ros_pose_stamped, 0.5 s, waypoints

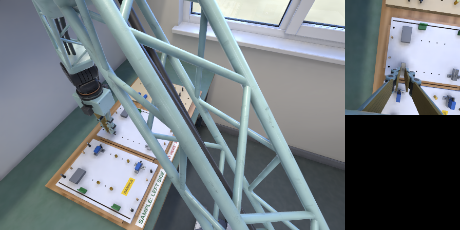R 363 697 81, 0 0 -100, 0 -100 0, 15. Camera 51 239 750, 59 24 -78, 38 -93 0
pose: {position: {x: 0.3630, y: 0.6967, z: 0.0811}, orientation: {x: -1.000, y: 0.000, z: 0.000, w: 0.002}}
gripper: {position: 0.0145}

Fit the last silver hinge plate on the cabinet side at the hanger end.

pose: {position: {x: 0.3640, y: 0.6969, z: 0.0643}, orientation: {x: -1.000, y: 0.000, z: -0.001, w: 0.002}}
gripper: {position: 0.0000}
